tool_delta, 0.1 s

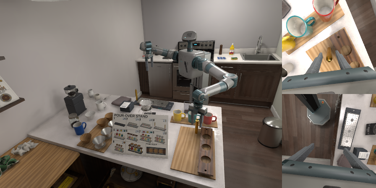R 47 565 1782, 0 100 0, -43 0 -90, 128. L 364 824 1033, 0 100 0, 72 0 -69, 56. Base. Camera 923, -4 45 89, 100 10 0

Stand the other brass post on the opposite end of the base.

R500499500 L501500513500500500500 B500500500
